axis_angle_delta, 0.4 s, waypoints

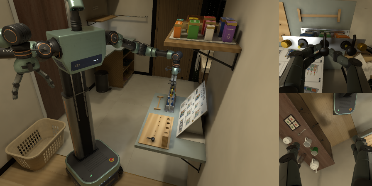R 331 -395 490, 0 0 -100, 0 100 0, 126, tips 0 -75 146, 12 74 147, -12 74 147. L 429 601 202, 0 0 -100, -45 89 0, 14, tips 0 15 144, 12 -16 146, -12 -15 146. Base. Camera 1116 -590 882, -58 64 -51, 73 68 3

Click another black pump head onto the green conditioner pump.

right position: -0.1 -0.2 -0.1; rotation: -0.14 -0.99 0.06 0.1
left position: 0.0 -0.1 -2.3; rotation: -0.41 -0.87 0.28 0.1; gripper: 0.0; thumb: 0.0 -2.9 -1.6; index: 0.0 2.7 -1.3; middle: 0.0 2.7 -1.3
base: 0.1 -0.1 0.0
